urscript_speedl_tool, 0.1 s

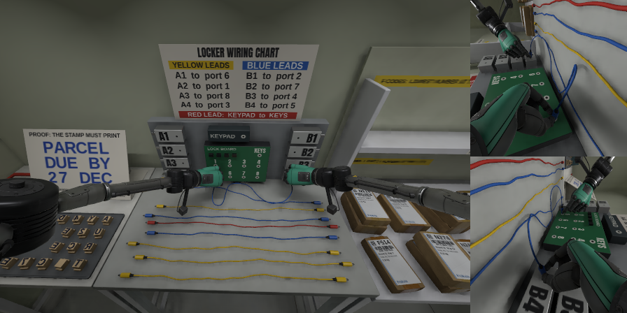R 226 543 536, 1 65 76, -100 -1 2, 0, tips 13 38 124, 16 57 125, 7 45 63, -10 43 56, -22 42 51. L -79 552 542, 3 61 79, -100 0 3, 0, tips 13 -39 123, 16 -55 125, 7 -45 63, -10 -43 56, -22 -42 51. Base. Head 0 36. Camera 610, 0 63 78, 100 0 0

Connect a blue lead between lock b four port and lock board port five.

speedl(in_tool([0.015, -0.001, -0.015, 0.00, 0.00, 0.00]), a=5) # right
rq_move(255) # right
set_thumb([0.000, 0.000, 0.000]) # right
set_index([0.000, 0.000, 0.000]) # right
set_middle([0.000, 0.000, 0.000]) # right
set_ring([0.000, 0.000, 0.000]) # right
set_little([0.000, 0.000, 0.000]) # right
speedl(in_tool([0.014, 0.000, -0.017, 0.00, 0.00, 0.00]), a=5) # left
rq_move(255) # left
set_thumb([0.000, 0.000, 0.000]) # left
set_index([0.000, 0.000, 0.000]) # left
set_middle([0.000, 0.005, 0.011]) # left
set_ring([0.000, 0.005, 0.011]) # left
set_little([0.003, 0.005, 0.010]) # left
set_base([0.003, 0.000, 0.00])
set_head([0.00, 0.00])
